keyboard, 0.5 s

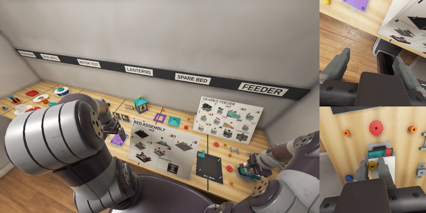R 510 685 192, 0 100 0, 26 0 97, 24. L -245 514 302, -1 100 1, 100 1 -9, 94. Base. Camera 1586, 0 69 73, 100 0 0

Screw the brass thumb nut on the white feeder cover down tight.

R> e42 x24
